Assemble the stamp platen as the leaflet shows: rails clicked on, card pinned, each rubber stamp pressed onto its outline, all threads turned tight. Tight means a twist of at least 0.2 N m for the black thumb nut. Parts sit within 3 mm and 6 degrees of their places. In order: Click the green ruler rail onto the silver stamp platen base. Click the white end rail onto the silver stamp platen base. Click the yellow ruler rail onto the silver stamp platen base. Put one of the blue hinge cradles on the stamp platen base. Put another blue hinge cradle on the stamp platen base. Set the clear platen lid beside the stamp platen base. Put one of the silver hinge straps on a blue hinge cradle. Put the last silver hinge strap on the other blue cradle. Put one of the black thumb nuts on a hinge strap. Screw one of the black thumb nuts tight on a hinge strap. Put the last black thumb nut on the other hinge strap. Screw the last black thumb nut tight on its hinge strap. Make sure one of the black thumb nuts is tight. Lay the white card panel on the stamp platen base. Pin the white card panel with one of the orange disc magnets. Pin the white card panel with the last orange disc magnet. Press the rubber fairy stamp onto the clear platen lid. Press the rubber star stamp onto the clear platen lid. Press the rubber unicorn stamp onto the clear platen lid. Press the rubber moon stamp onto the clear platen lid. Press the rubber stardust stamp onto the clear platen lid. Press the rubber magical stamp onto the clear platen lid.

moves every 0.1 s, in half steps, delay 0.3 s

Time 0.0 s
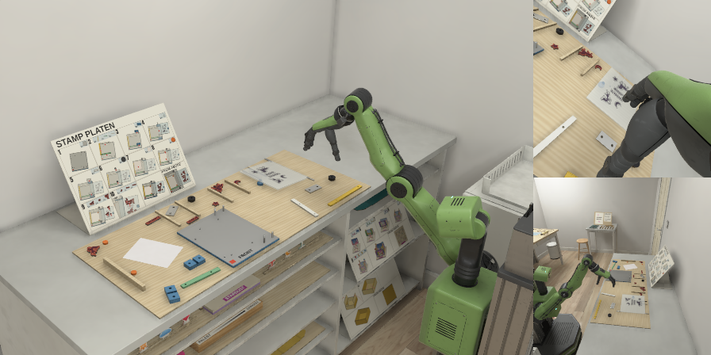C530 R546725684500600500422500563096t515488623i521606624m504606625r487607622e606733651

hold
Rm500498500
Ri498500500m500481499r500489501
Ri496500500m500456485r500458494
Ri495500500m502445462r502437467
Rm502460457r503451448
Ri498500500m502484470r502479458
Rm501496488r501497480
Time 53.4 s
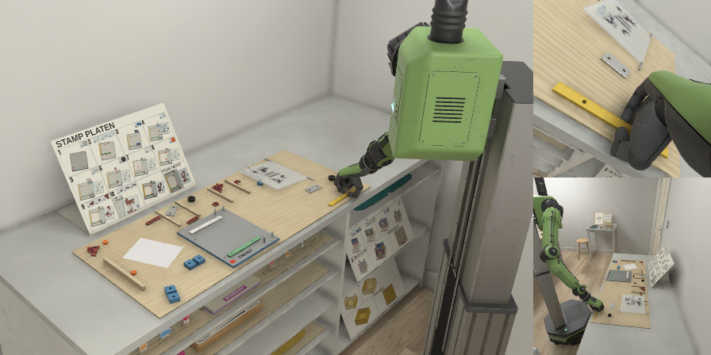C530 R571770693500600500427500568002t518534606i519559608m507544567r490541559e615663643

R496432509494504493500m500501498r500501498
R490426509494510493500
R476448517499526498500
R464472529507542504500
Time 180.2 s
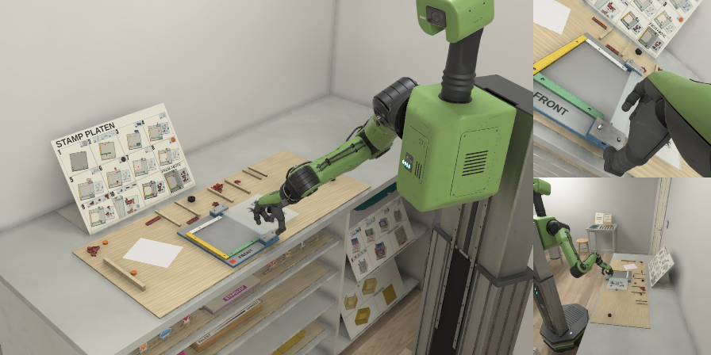C530 R504755623499600504426497568081t517495624i521601625m505581624r490540566e580699653

hold
hold
R500496500
R500486500e500486500
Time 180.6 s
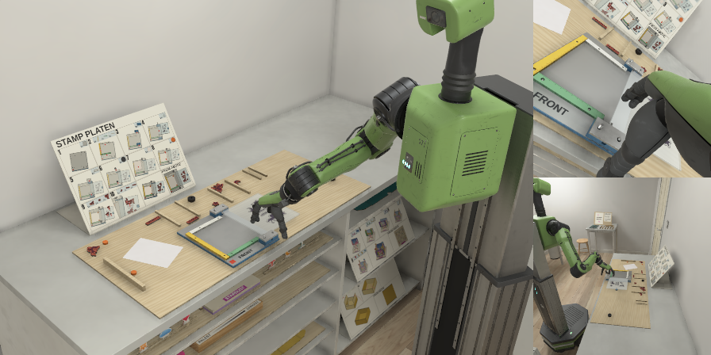C530 R504755623499600503426497568096t515488623i523606624m506605625r490540566e579699653

R500470500e501470498
R500456500e500456500
R500446500e497452503
R500442500e497450505
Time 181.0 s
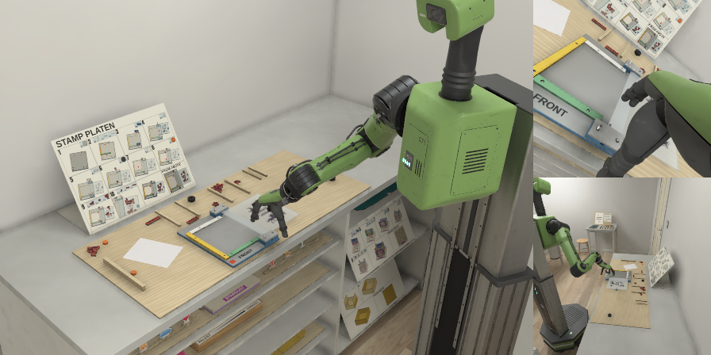C530 R504751623500600503426497568096t515488623i523606624m506606625r490540566e580696653

R500448500e497452503
R501454502e500454500
R501456502e500456500
R500464500e501458498
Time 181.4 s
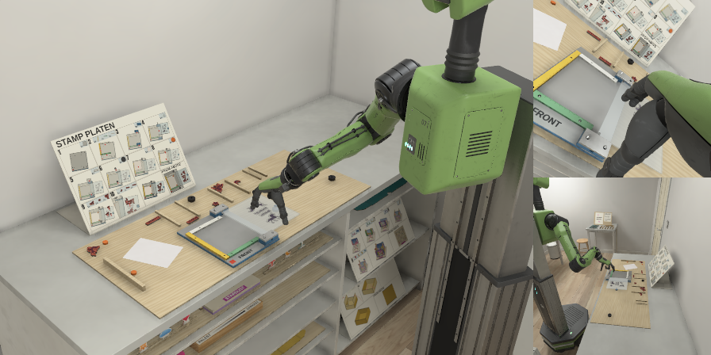C530 R504740623499600504426497568096t515488623i523606624m506606625r490540566e579685653

R500478500e503472497
hold
hold
hold
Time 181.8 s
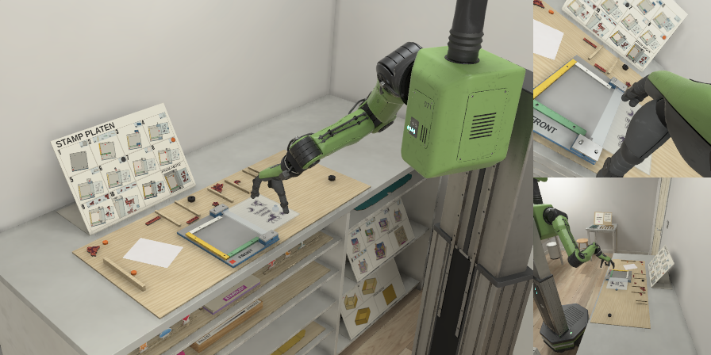C530 R505733623500600503426497568096t515488623i523606624m506606625r490540566e580677653

hold
hold
B500500505
B500500519
B500500538
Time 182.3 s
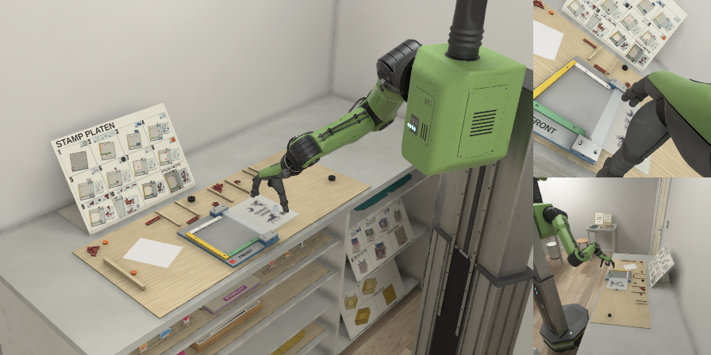C530 R505733623500600503426498568096t515488623i523606624m506606625r490540566e580677653

R497498497 B500500550
B500500550
B500500539
B500500521
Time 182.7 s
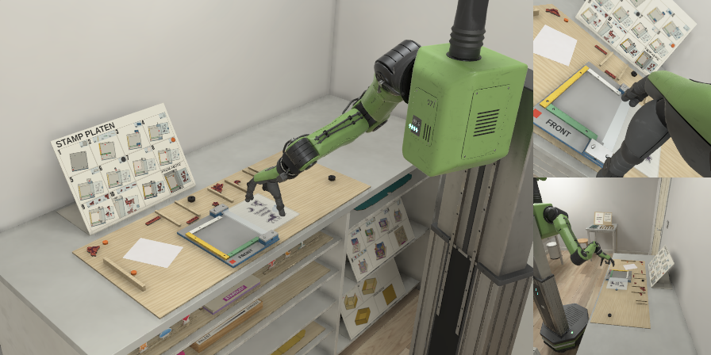C530 R498733612499600503420497560096t515488623i523606624m506606625r490540566e570677649

R503500503 B505500500
B516500480
B530499462
R493502498 B542498448
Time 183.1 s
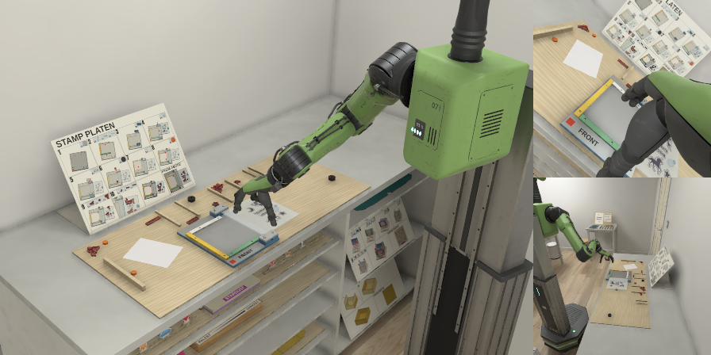C530 R494732604499600503417497555096t515488623i523606624m506606625r490540566e563677646

B551497439
R498502501 B556497434
B556497434
R501500502500500500500 B552497438
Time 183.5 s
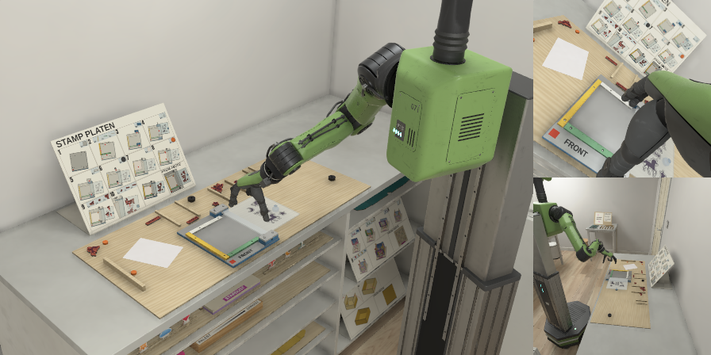C530 R487733612499600504425497566096t515488623i523606624m506606625r490540566e561676645

B544497447
B533498461
B520499478
R504498499
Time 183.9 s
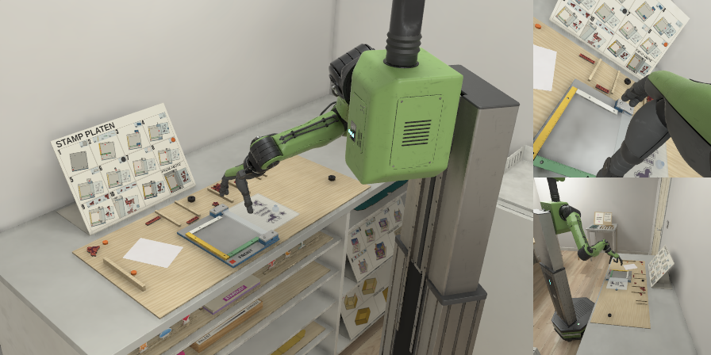C530 R479733626500600504440497580096t515488623i523606624m506606625r490540566e559676643

hold
R504496499
hold
hold
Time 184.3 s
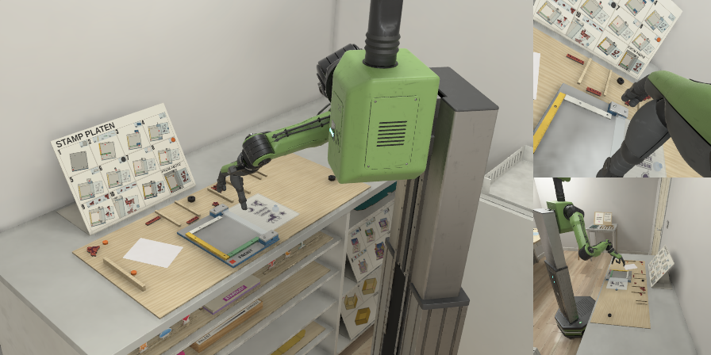C530 R478733628500600503441498581096t515488623i523606624m506606625r490540566e558677642

hold
R486508518502502499500t500505501i500497501m500499500
R471518539504506501500t500515501i500486501m500490500
R452528559506510500500t500516501i500485501m500488500
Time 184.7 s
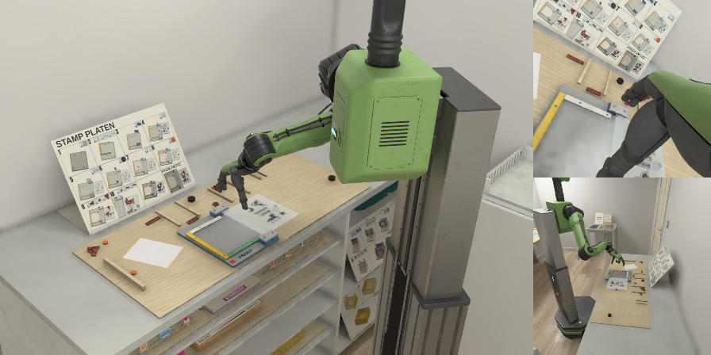C530 R478733628500600503441497581096t515488623i523606624m506606625r490540566e558677642

R437532573507514502500t500513500i500488500m500488500
R430534586507516502500t500513500i500489500m500488500
R431532596508518500500t500514500i500488500m500488500
R433530604506520500500t500515500i500489500m500488500
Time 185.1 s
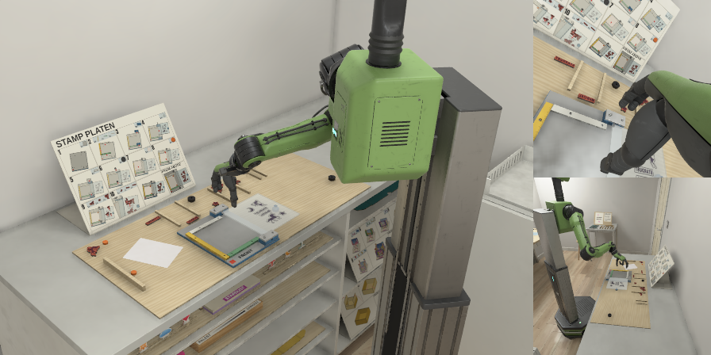C530 R469738640500600508447494585073t515504624i523590625m506594625r490540566e551680641

R437530609504520501500i500488500m500488500
R445530609502522499500t500502500i500495500m500488500
R456528604499522498500t500501500i500495500m500495500
R468524588497520497500t500499500i500499500
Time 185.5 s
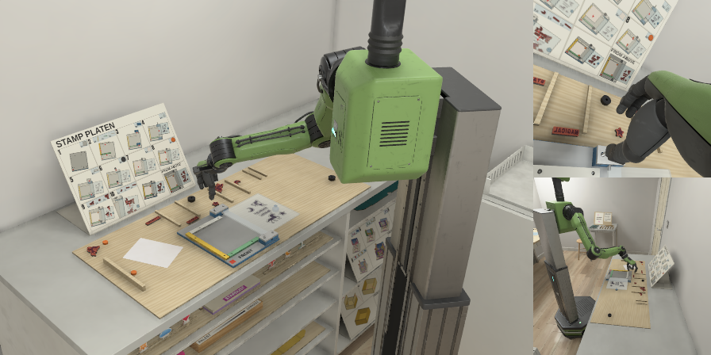C530 R454746661502599511460490591041t515521624i523575626m506579626r490540566e536684636

R481518566497516497500t500510498i500493499m500496499r500500499
R493508535498510499500t500502500i500499500m500498500r500500501
R501500512t500509498i500495499m500494498r500500499
Rt500497501i500502500m500501500r500500501
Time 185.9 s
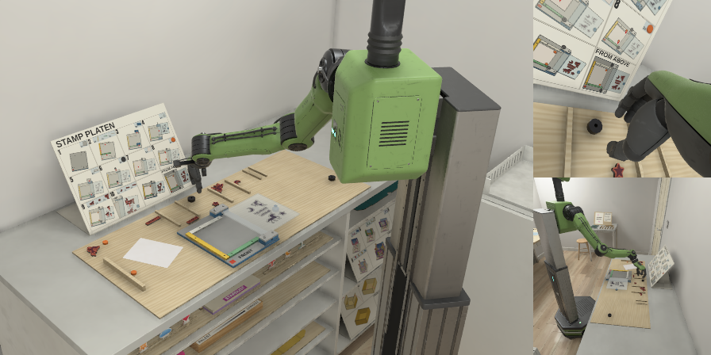C530 R446752679507599508474494596033t515523624i523570625m506573625r490540566e519683632

Rm500501500
Rm500502501
hold
hold
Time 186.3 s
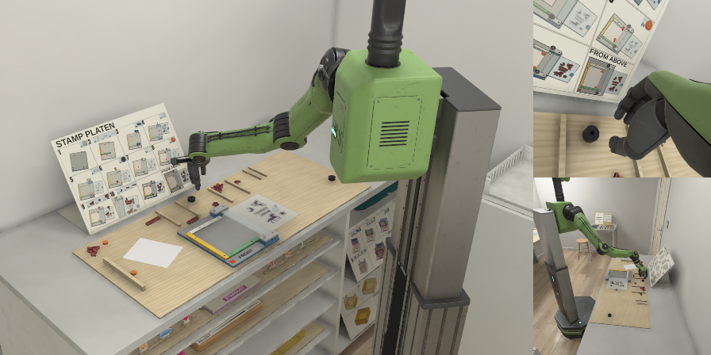C530 R447753681507599508475494597030t515525624i523569625m506570625r490540566e517682632

R500498500
hold
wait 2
R493510498498498501500
R488522495495496504500
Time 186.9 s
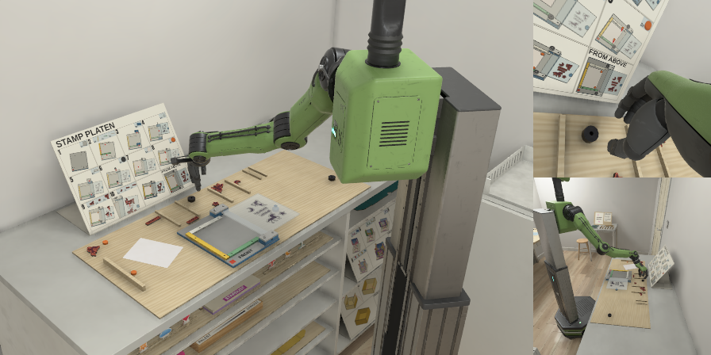C530 R447752681507599508475494597032t515523624i523570625m506571625r490540566e517682632

R486528494495496504500
R486526496495496504500
R488524495494496502500
R488526495495498504500
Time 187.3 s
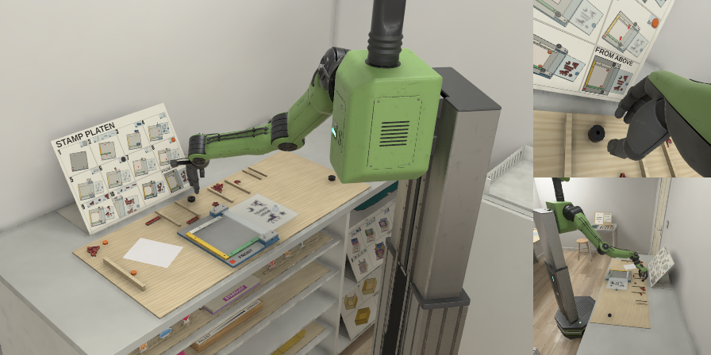C530 R444756680505600506473496596032t515523624i523570625m506571625r490540566e514683630

R493526498495498505500
R498524501497500505500
R500518500497500503500
R502512499499500502500
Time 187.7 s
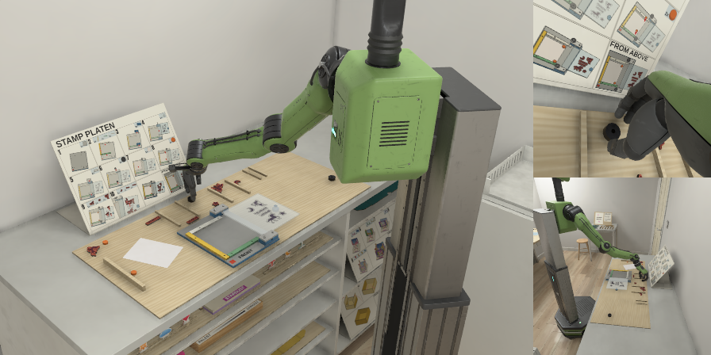C530 R442762679502600502471499596032t515523624i523570625m506571625r490540566e510682627

hold
hold
hold
Rt500506500i500496500m500495500
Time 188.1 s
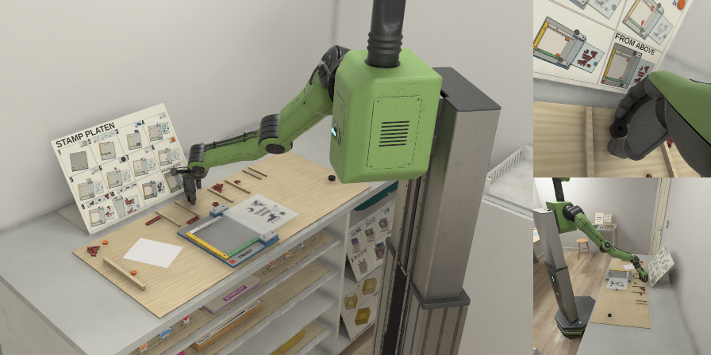C530 R442765679501600500471500596032t515523624i523570625m506571625r490540566e508682626

hold
Rt500506500i500496500m500495500
Rt500505500i500496500m500495500
Rt499500500i500496500m500495500
Rt500502499i500499500m500499499
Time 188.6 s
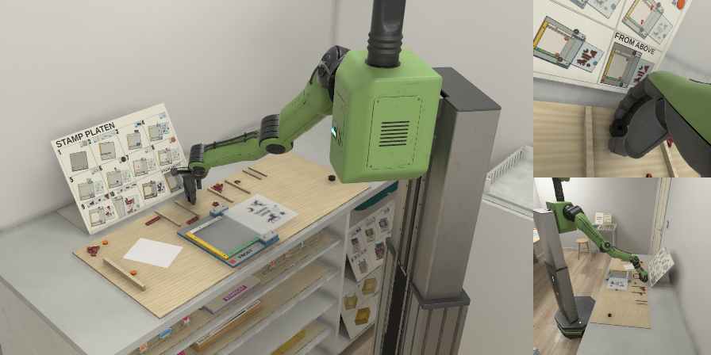C530 R442765679501600500471500596023t515528625i523567625m506566625r490540566e508682626

Rt501509497i500498499m500498498r500500498
Rt502516495i499496498m500496497r500500497
R499500498t501516495i499493498m500494498r500500497
Rt501514496m500493498r500500497
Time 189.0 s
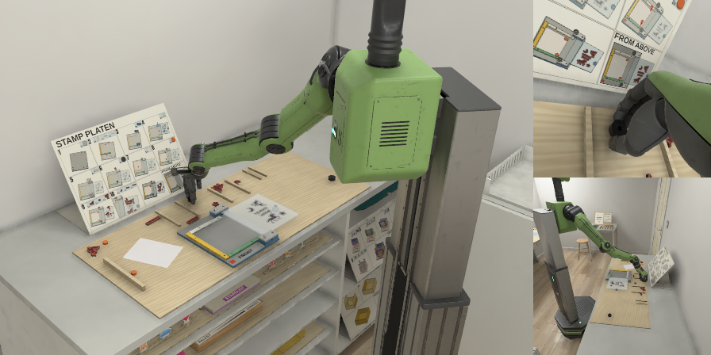C530 R442765679500600500471500596021t515528625i524565625m506564625r490540566e508682626

Ri499492498r500500497
R500500500r500500497
Rr500500497
R500488500502502499500
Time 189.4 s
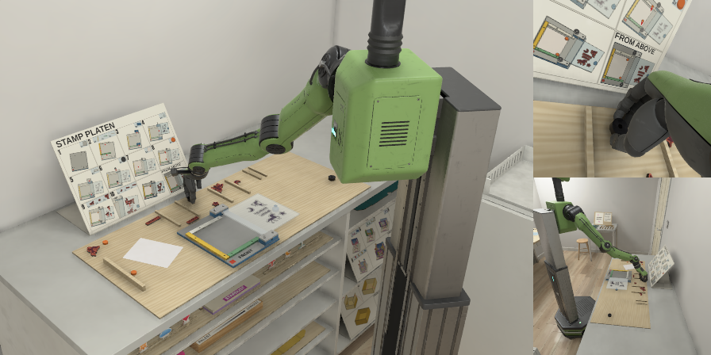C530 R442765679500600500471500596018t515531624i524566625m506564625r490540562e508682626

R500468500503502497500r500501497
R500448500507504494500
R501432496508504492500
R510438483511494495500r500501499
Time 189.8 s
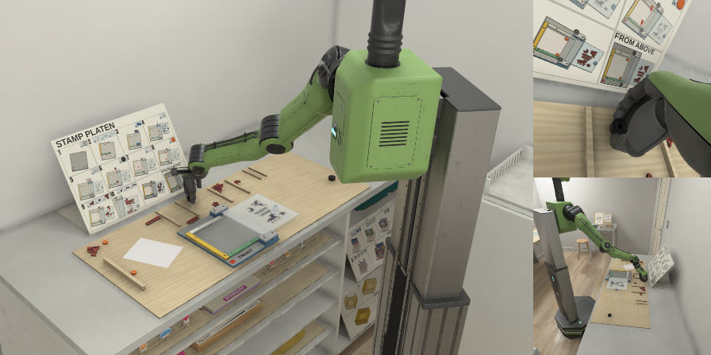C530 R442763679501600501472499596018t515531624i524565625m506564625r490540559e510682627

R526466458512476499500
R541490437509464502500
R547502423505460503500r500501499
R548506420501462502500
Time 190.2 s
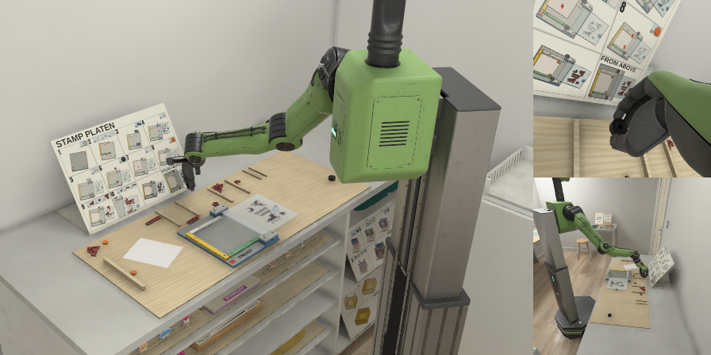C530 R443751677505600509469493595018t515531624i524565625m506564625r490542557e522683633

R546506421496468501500
R538506429496474501500
R532506443496480499500
R523504463496488499500
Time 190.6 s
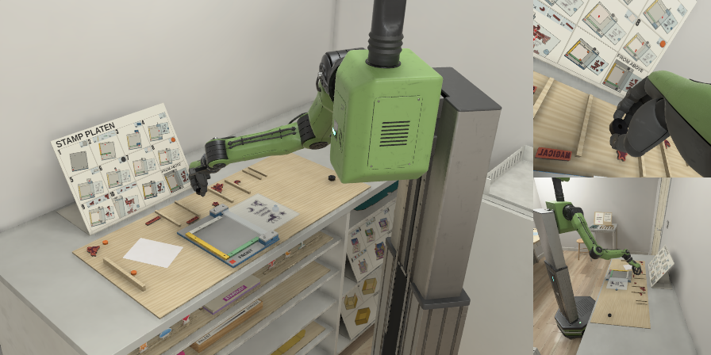C530 R453750661500599513444490582018t515531624i524565625m506564625r490543556e541683638

hold
hold
hold
R499502498
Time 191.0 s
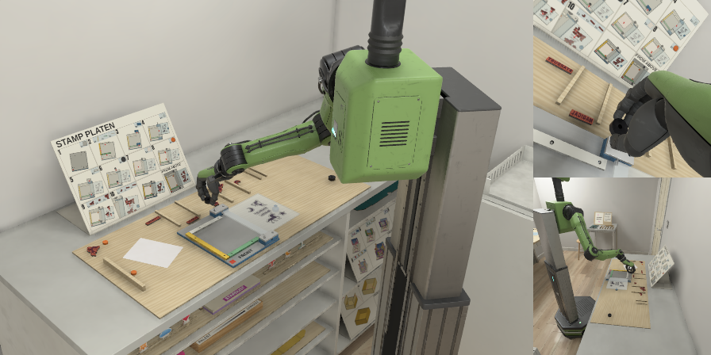C530 R459750651498599510435491575018t515531624i524565625m506564625r490543556e547682639

hold
R499502498
hold
Rt502513496
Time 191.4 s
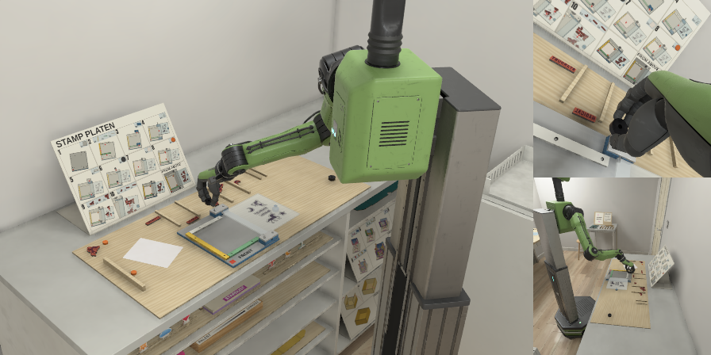C530 R459750651499600510435492575018t515531624i524565625m506564625r490543556e547682639

hold
hold
B500500497
B500500490
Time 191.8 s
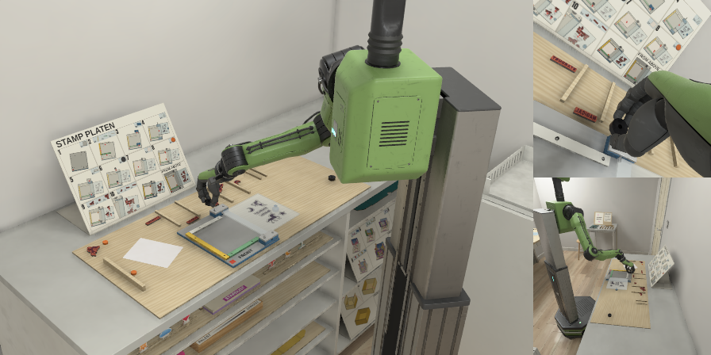C530 R459751651499600509435492575018t516531624i524565625m506564625r490543556e547682638

B500500484
B500500488
hold
hold
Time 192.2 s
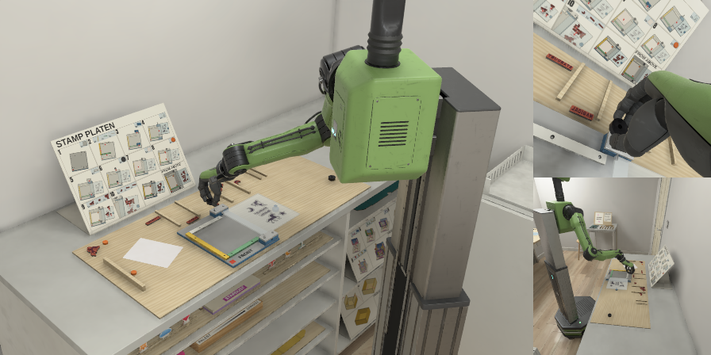C530 R462751654499600510437492577018t516531624i524565625m506564625r490543556e549682639

hold
R499512498499500496500 B500500500
R499524498498500494500
R499524498498500494500
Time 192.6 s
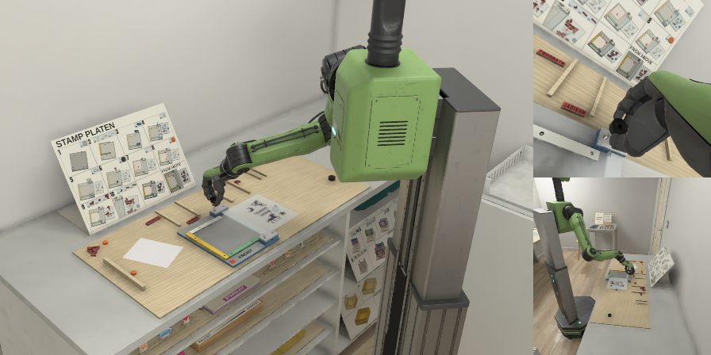C530 R463751654499600509437492577018t516531624i524565625m506564625r490543556e550682639

R500514500
R500506500
hold
hold
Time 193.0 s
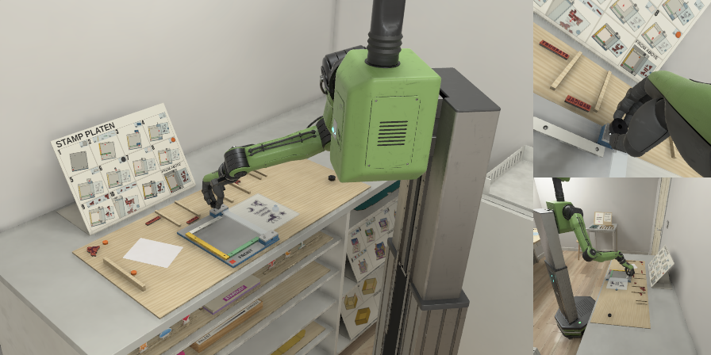C530 R463755654503600509437495577018t516531624i524565625m506564625r490543556e548685636

hold
hold
hold
R502498499i498491497
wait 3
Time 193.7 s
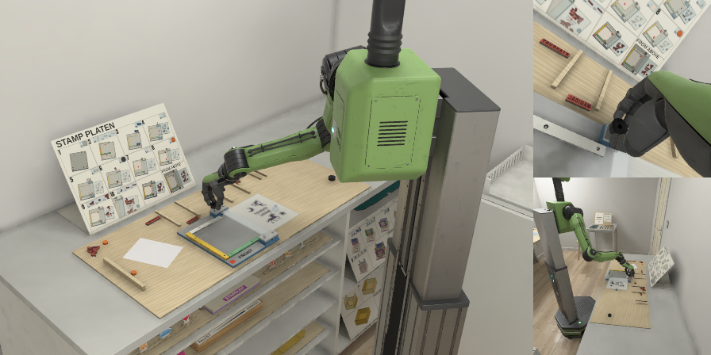C530 R463755654503600508437495577018t516531624i524565625m506564625r490543556e549685636

R500502500
R500504500499500498500
R500506500
R500506500
R500506500
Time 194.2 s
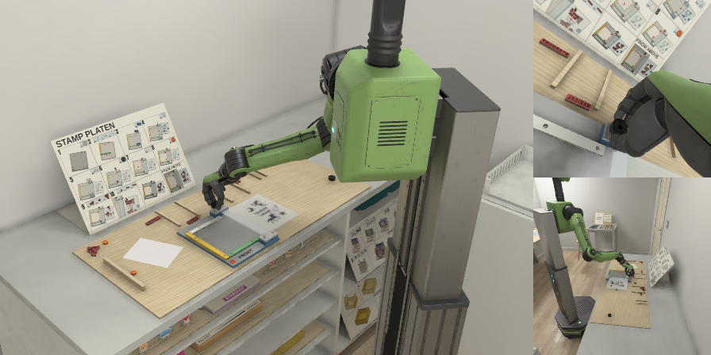C530 R463756654503600509437495577018t516531624i523565625m506564625r490543556e548685636

R500508500
hold
R502504499
R501502498499498502500
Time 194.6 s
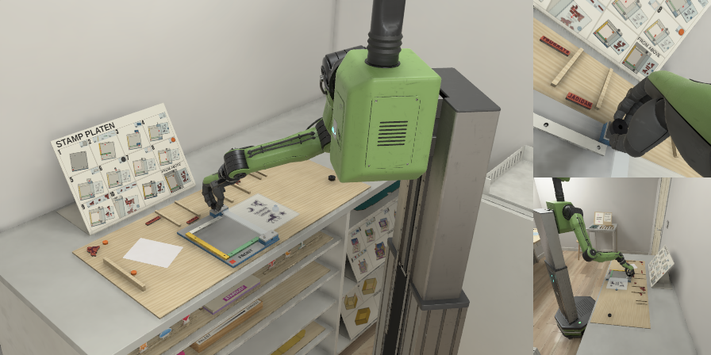C530 R463757655503600508437496577018t516531624i523565625m506564625r490543556e548686635

hold
R501502498500500500500
hold
hold
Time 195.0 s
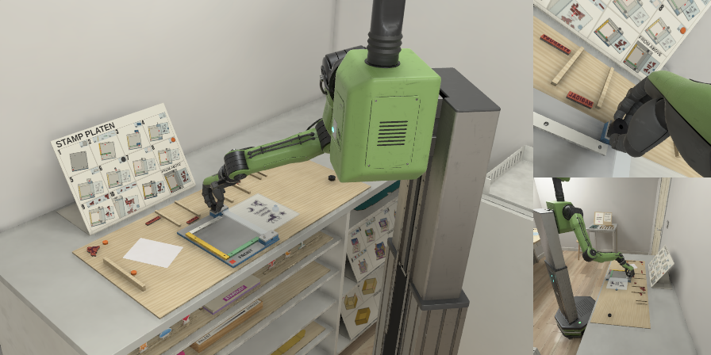C530 R463757655502600508436496577018t516531624i523565625m506564625r490543556e548686635

R500500500498512501500t501512497i499492498m500493497
R499498502494526502500
R499498502491550505500
R499498504488570508500
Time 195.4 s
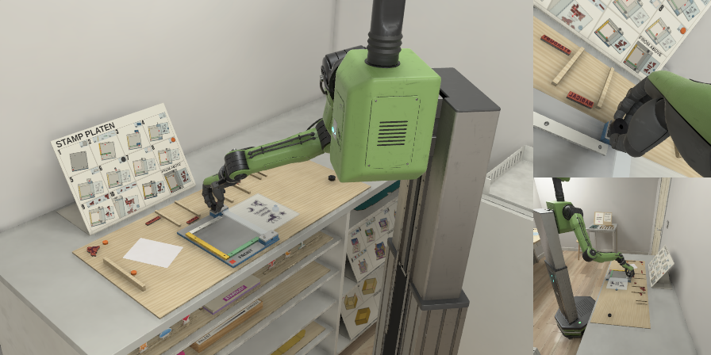C530 R463757655503600508437496578018t516531624i523565625m506564625r490543556e548686635

R499498504490580507500
R499498502492584502500
R499498502495584497500t503514496i499494498
R499498502496582495500
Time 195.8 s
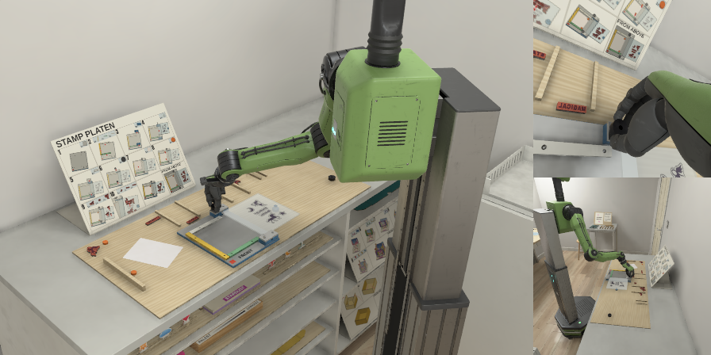C530 R463757655500600500474500597018t515530624i523564625m506563625r490543556e540690630

R499498502501582496500
R499498502505582496500
R498498501508582498500
R498498501512582499500
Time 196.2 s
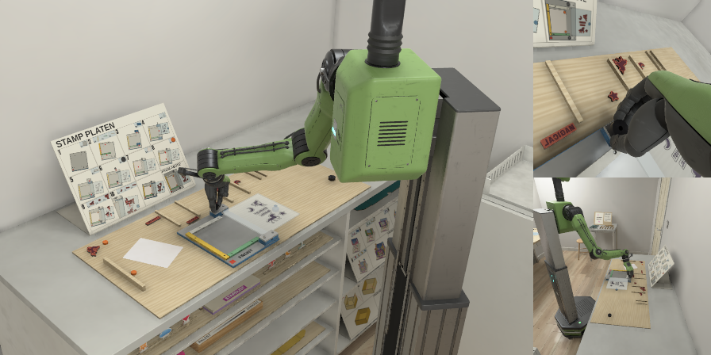C530 R463757655499600496536503593018t514530624i523564624m506563624r490543556e524691623

R498498501514574498500
R498498501513564496500
R499498502510552497500
R499498502506528498500
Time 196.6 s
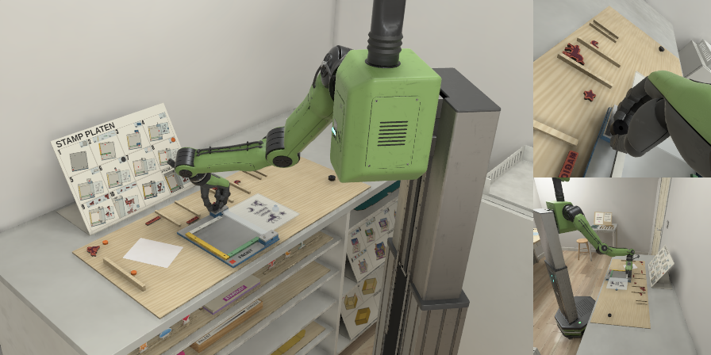C530 R462757655501600504583497556018t514530624i523564624m506564625r490543556e506686617

Rt505514496
R501498504
R501498504500500500500
hold
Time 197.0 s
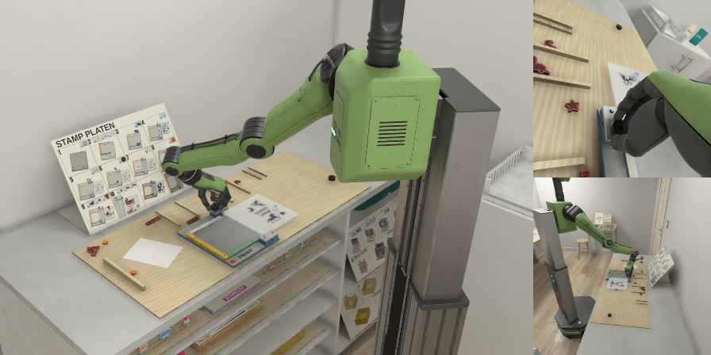C530 R462757655504600509596493528018t514531624i523564625m506564625r490543556e496680615

hold
R501498502501494502500t502509498i500496499m500495498
R500496500501488502500t500502500i500499500m500499500
R501496502499480502500t500499500i500501500m500501500
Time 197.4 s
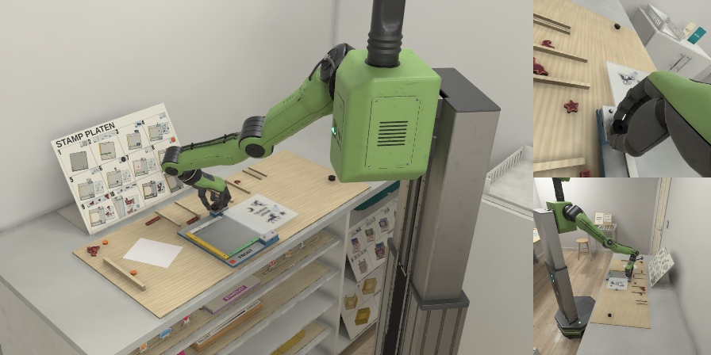C530 R462757655505600508596493528018t516531624i523564625m506564625r490543556e495680615

R502498501495466504500t500498500i499502500m500502500
R503498503488440503500t500497500i500503500m500503500
R503500503484416500500i500502500
R503500503485406500500
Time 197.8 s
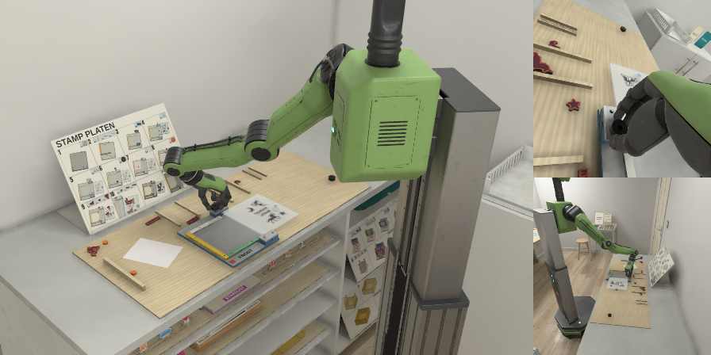C530 R462757655502600508592495539021t516529624i524566625m506566625r490543556e503685617

R502502499490402501500t500498500i500498500r500499502
R502500499497402503500
R501500498502404506500i500499500
R499500498505404503500i500501500r500499504
